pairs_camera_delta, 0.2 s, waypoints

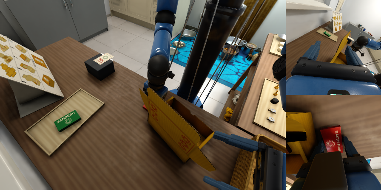R 51 37 651, -2 63 78, -76 -52 40, 64. L 149 128 276, -87 -24 43, 41 -83 37, 80. Base. Camera 1308, 2 -63 -78

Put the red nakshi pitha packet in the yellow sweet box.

R: position x=+0 y=+0 z=+0 rotation rx=-0.2 ry=+0.0 rz=+0.0 grip=-3 | L: rotation rx=-0.4 ry=+0.1 rz=+0.4 | base forward=+0 left=+0 turn_left=+0.0
